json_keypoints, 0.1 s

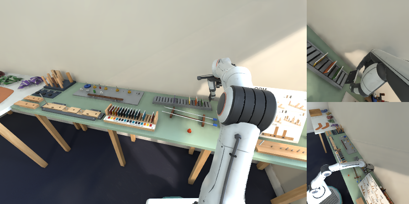R 762 -282 136, -3 -25 -97, 98 -21 2, 35, tips 22 26 176, 22 104 178, 9 62 102, -14 57 90, -30 56 81. Camera 28 154 643, 78 -1 -62, -1 -100 0
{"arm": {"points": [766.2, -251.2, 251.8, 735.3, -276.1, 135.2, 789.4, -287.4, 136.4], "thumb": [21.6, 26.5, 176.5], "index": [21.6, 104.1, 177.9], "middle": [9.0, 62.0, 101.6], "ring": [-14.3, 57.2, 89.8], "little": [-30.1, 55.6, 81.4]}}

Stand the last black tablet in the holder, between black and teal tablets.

{"arm": {"points": [759.8, -223.2, 268.6, 735.5, -250.0, 152.4, 774.7, -258.2, 153.0], "thumb": [21.9, 32.3, 176.4], "index": [22.0, 99.7, 177.3], "middle": [9.0, 62.0, 97.1], "ring": [-14.3, 57.8, 85.9], "little": [-29.3, 56.7, 78.0]}}
